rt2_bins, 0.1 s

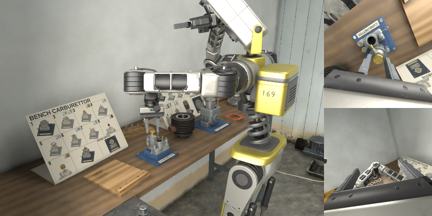R 294 82 1421, 27 96 -7, 95 -27 -15, 110. L 429 155 947, 0 0 -100, 74 68 0, 38. Base. Camera -371 1106 1482, 58 -75 -33, -79 -61 -2

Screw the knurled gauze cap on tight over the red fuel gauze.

0 128 128 128 128 128 128 0 127 128 136 128 128 135 108 128 128 128
